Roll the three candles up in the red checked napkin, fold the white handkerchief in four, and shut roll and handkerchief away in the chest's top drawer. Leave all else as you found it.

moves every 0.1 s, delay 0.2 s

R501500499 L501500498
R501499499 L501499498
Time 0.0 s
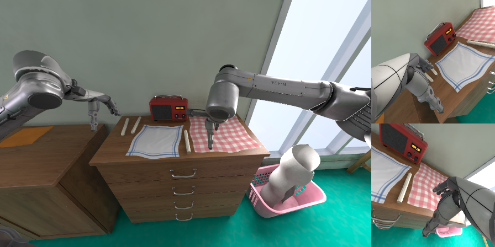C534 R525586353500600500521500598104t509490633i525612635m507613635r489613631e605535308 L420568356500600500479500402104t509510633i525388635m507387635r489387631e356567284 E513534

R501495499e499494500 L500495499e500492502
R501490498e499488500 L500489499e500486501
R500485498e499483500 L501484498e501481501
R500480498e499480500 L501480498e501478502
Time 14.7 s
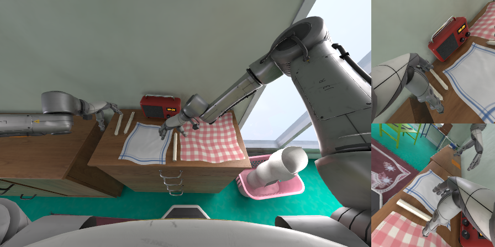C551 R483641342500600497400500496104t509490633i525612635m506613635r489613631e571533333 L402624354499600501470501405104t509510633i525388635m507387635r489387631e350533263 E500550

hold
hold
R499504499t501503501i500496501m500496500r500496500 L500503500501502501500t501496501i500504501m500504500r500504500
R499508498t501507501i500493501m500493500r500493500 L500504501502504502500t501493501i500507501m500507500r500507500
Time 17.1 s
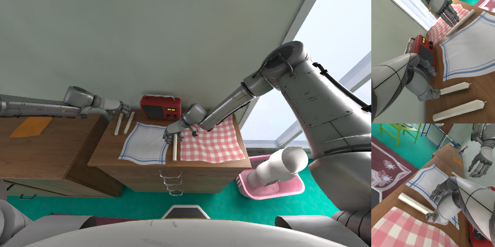C551 R483654341500600497400500496040t514523634i525579635m506579635r489580631e571545334 L402641379499598520402503480040t514477634i525421635m506421635r489420631e365543296 E500550

L500512510492511501500
L500514507494508501500
L499516503497505501500
L499518500498502501500
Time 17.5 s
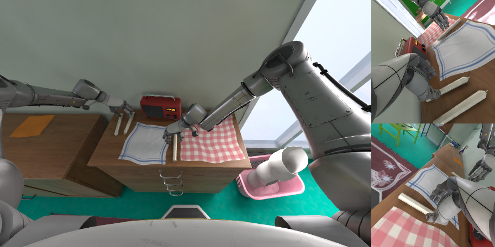C551 R483654341500600497400500496040t514523634i525579635m506579635r489580631e571545334 L402646383500600508400500498040t514478634i525421635m506421635r489420631e375550308 E500550

L499517498
L500515498500500500500
L499511498
L500507498
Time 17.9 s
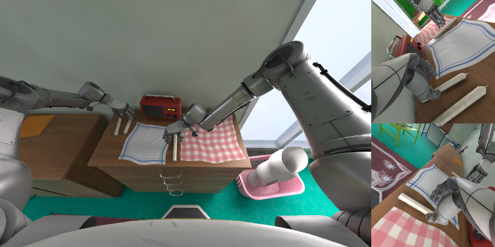C551 R483654341500600497400500496040t514523634i525579635m506579635r489580631e571545334 L402652384500600506400500500040t514478634i525421635m506421635r489420631e378556310 E500550

hold
hold
hold
hold
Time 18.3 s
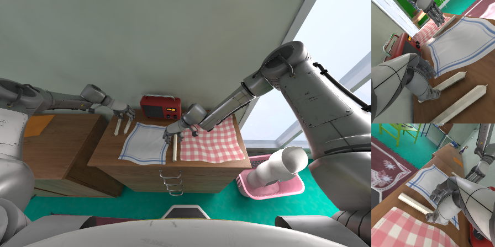C551 R483654341500600497400500496040t514523634i525579635m506579635r489580631e571545334 L402654384500600507400500500040t514478634i525421635m506421635r489420631e379558310 E500550

L499501499
R499502498 L498502499
R499503498 L499503498
R499505498 L499504497
R500506497 L499505497
R500507497 L498506498
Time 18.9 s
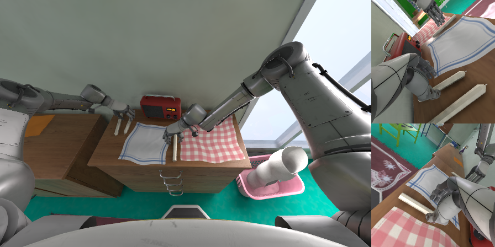C551 R483654341500600497400500496040t514523634i525579635m506579635r489580631e571546334 L402655384500600507400500499040t514478634i525421635m506421635r489420631e379559311 E500550

R500506498 L499506498
R499506498 L499506498501501500500
R499506498 L499506498
R499506498 L499506498
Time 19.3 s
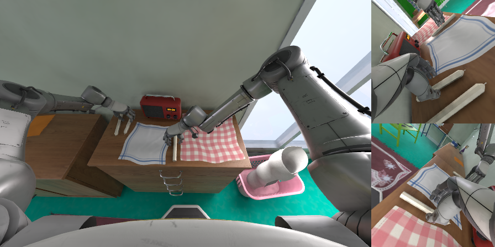C551 R483657341500600497400500496040t514523634i525579635m506579635r489580631e571548334 L401657383500600507400500500040t514478634i525421635m506421635r489420631e379560311 E500550

R499506499 L499505498
R499506499 L500505498
R499506498 L500506498
R499506498 L499506498
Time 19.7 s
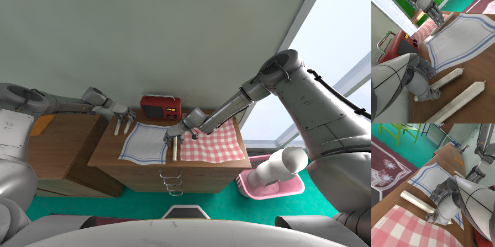C551 R483659341500600497400500496040t514523634i525579635m506579635r489580631e571551334 L401659383500600507400500500040t514478634i525421635m506421635r489420631e380562311 E500550

R500506499 L499506498
R500506499 L499506498
R499506499 L499506497
R499506499 L499506498
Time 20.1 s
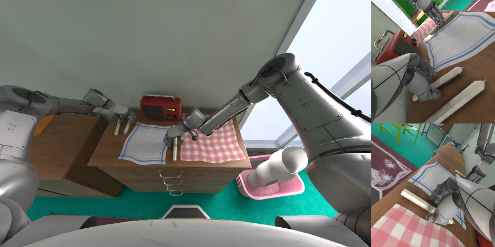C551 R483661340500600496400500496040t514523634i525579635m506579635r489580631e571553334 L401661384500600507400500500040t514478634i525421635m506421635r489420631e381565311 E500550

R499506499 L500506498
R499506498 L500506498
R499506498 L499506498
R500506499 L499506498
